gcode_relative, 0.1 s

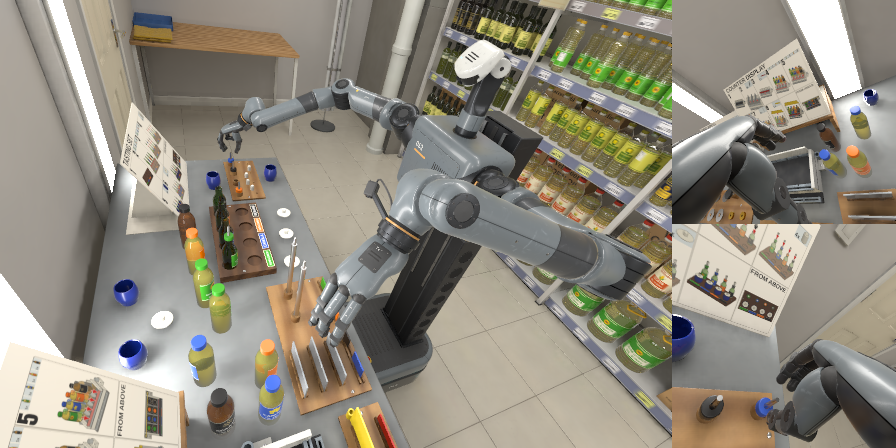R 607 -655 88, 0 0 -100, 86 -50 0, 35, tips 17 21 123, 26 72 125, 6 73 125, -13 40 66. L 559 377 372, 0 0 -100, -91 -42 0, 96, tips 17 13 122, 29 -106 123, 6 -107 125, -18 -107 121. Base. Camera 763 644 815, -38 -67 -64, -92 36 17

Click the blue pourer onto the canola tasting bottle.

T1 G91 G1 X0.1 Y0.0 Z-1.5 A0.0 B0.0 C0.0 S34.9
